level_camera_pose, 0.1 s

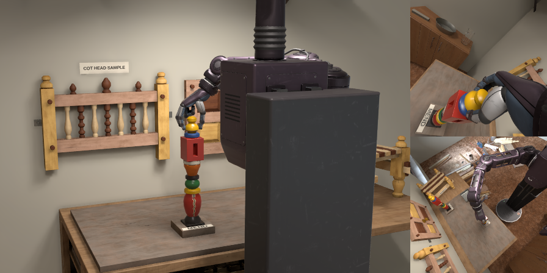R -42 275 1625, 1 100 0, -100 1 -6, 37, tips 13 14 105, 20 63 105, 5 63 105, -9 34 49, -18 34 44. Base. Camera 631, 0 19 98, 100 0 0
R489569656501600500400501494037t500500500i500500500m500500500r500500500l500500500 B500500500

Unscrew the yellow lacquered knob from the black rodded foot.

R489569656500600500407500463021t500503500i500498499m500499500
